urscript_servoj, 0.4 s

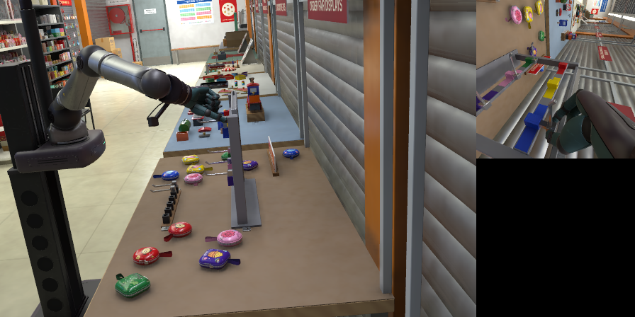R joints 46 57 -4 42 -114 -88 14, 648 -362 318, 82 1 -57, -1 100 -1, 4, tips 15 32 124, 16 58 126, 7 45 62, -10 43 56, -22 42 51. Torso joints 674. Base. Camera 702 -1714 617, -1 95 -30, 100 -1 -9
servoj([0.8114, 0.9874, -0.0752, 0.7324, -1.9848, -1.5396, 0.2379])
rq_move(243)
set_thumb([0.015, 0.032, 0.124])
set_index([0.016, 0.058, 0.126])
set_middle([0.007, 0.045, 0.062])
set_ring([-0.010, 0.043, 0.056])
set_little([-0.022, 0.042, 0.051])
set_torso([0.674])
set_base([0.000, 0.000, 0.0000])

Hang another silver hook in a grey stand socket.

servoj([0.8093, 0.9972, -0.0771, 0.7500, -1.9818, -1.5276, 0.2143])
rq_move(255)
set_thumb([0.016, 0.045, 0.121])
set_index([0.018, 0.045, 0.122])
set_ring([-0.010, 0.043, 0.055])
set_little([-0.022, 0.042, 0.050])
set_base([0.000, 0.000, -0.0001])
